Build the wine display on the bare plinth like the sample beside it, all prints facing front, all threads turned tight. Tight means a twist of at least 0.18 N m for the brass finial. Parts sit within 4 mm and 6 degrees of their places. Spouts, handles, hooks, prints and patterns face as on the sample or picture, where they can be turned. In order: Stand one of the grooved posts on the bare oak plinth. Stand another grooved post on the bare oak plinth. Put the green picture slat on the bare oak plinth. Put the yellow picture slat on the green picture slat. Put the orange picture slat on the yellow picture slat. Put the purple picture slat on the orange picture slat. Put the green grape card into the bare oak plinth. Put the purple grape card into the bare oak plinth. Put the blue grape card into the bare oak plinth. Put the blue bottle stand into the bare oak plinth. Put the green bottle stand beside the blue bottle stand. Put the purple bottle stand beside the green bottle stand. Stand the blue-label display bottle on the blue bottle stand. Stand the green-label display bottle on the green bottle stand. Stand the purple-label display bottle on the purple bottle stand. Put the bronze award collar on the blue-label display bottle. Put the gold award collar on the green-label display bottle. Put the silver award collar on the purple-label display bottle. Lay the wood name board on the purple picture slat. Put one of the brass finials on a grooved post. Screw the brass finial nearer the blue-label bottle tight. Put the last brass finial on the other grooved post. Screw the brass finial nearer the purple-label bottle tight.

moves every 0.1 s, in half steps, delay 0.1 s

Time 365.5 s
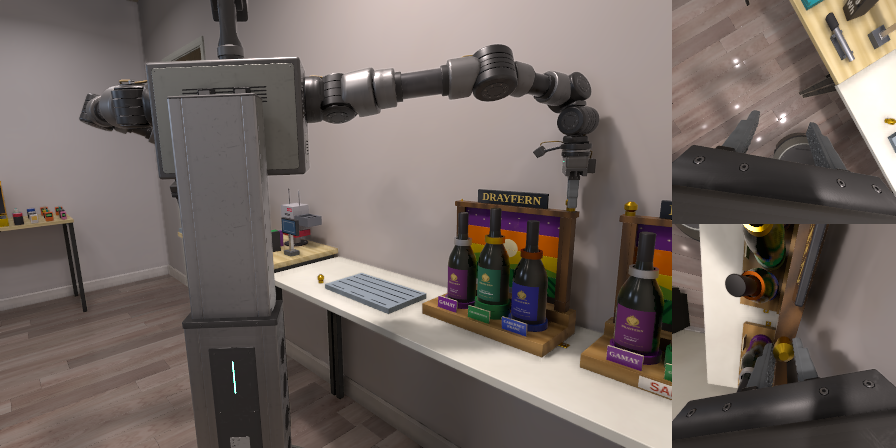C511 R653546514500600500542500591025e594462503 L363561634503594534600500492066e309468593

R500498500501486501510
R500498500501468501508
R500498500500438500500
R497498500500410500500
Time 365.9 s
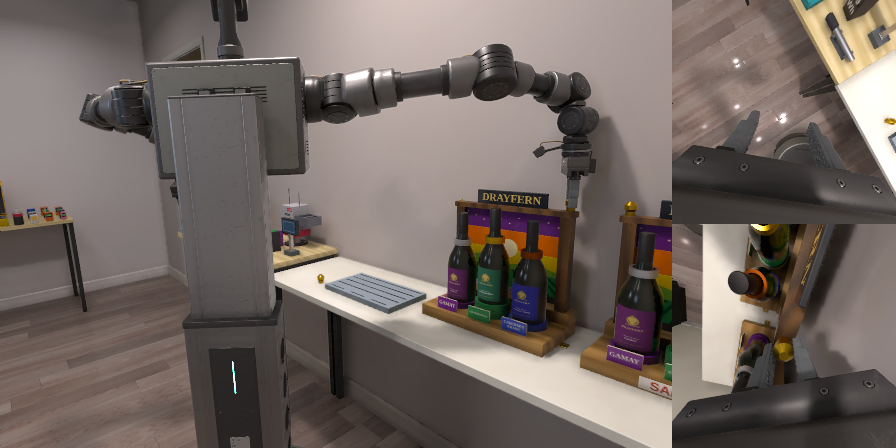C511 R653546515500600500520500598033e594461503 L363561634502594534600500492066e309468593

R499498499500396500500
R500500500500394500500
R500500500501396499500e496466504
R500500500500396500500
